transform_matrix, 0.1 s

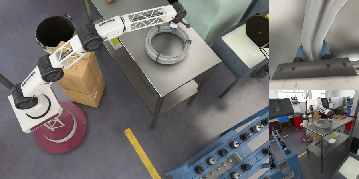R 1207 -156 1027, 2 -2 -100, -80 -60 0, 29. Camera 383 -915 2419, 20 33 -92, 85 -53 -1
matrix: 0.597 -0.802 0.018 1.207 -0.802 -0.597 -0.022 -0.156 0.028 -0.001 -1.000 1.027; gripper: 0.029

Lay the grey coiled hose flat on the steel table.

matrix: 0.598 -0.801 0.017 1.207 -0.801 -0.598 -0.020 -0.155 0.026 -0.002 -1.000 1.026; gripper: 0.068
